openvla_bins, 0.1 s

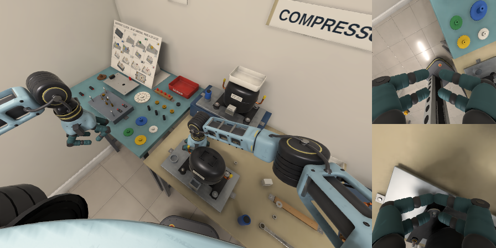R 49 127 728, 0 59 81, 99 12 -9, 0, tips 19 -7 108, 19 7 108, -19 15 109, -19 -14 109. L -317 52 526, 0 60 80, 90 -36 27, 14, tips 19 15 109, 19 -15 109, -19 -15 109, -19 15 109. Base. Camera 1491, 0 -59 -80

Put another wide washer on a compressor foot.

128 128 128 128 128 128 0 128 128 128 128 128 128 128 128 128 128 128 128 128 128 128 128 128 128 32 128 128 128 128 128 128 128 128 128 128 128 128 128 128 128
